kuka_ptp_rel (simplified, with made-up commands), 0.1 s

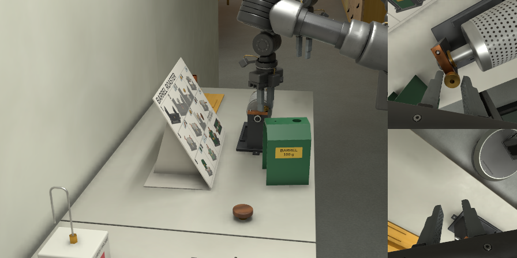R joints 129 39 -119 124 -70 22 110, 442 -271 242, 0 0 -100, -88 48 0, 31. L joints 108 13 -108 109 -71 12 158, 475 93 158, 0 0 -100, -46 -89 0, 30. Torso joints 838. Base. Camera 5 1678 754, 39 -84 -38, -91 -41 -3

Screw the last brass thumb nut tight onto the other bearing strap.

R: PTP_REL {A1 0.02, A2 0.06, A3 -0.01, A4 0.00, A5 -0.01, A6 0.01, A7 -0.06}
L: PTP_REL {A1 0.38, A2 -0.16, A3 -0.53, A4 0.03, A5 0.56, A6 0.20, A7 0.14}
L: GRIP(22.1)
